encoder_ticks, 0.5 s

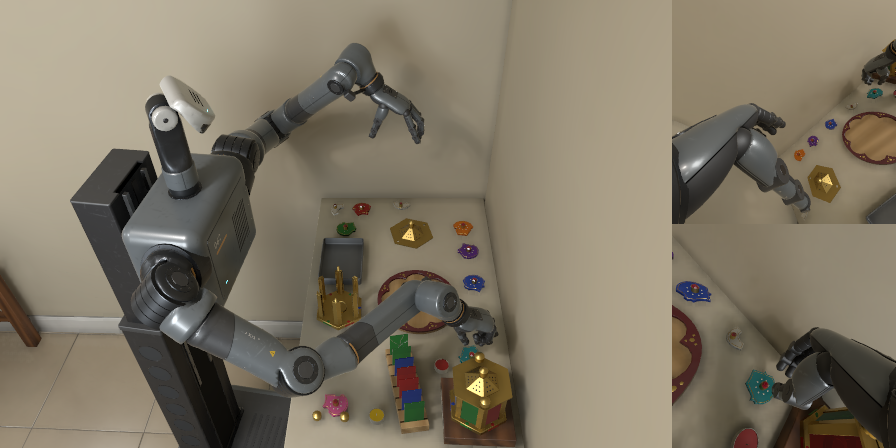R joints 51 14 -58 69 26 -58 42, 663 63 862, -1 -1 -100, 93 37 -1, 18, tips 17 31 123, 25 65 124, 6 65 124, -13 40 66. L joints -8 66 44 131 77 -97 22, 423 437 1186, 0 0 -100, -100 0 0, 96, tips 17 13 122, 29 -106 123, 6 -107 125, -18 -107 121. Torso joints 696. Base. Camera 590 -847 2050, -19 72 -67, 98 20 -6
2624,2202,1391,2832,2344,1393,2524,18,17,31,123,25,65,124,6,65,124,-13,40,66,1953,2801,2546,3543,2918,939,2297,96,17,13,122,29,-106,123,6,-107,125,-18,-107,121,696,0,0,2048

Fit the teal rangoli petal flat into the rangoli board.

2609,2181,1379,2781,2324,1443,2528,21,17,27,124,25,66,125,6,66,124,-13,40,67,1953,2801,2545,3542,2919,939,2297,96,17,13,122,29,-106,123,6,-107,125,-18,-107,121,696,0,0,2048
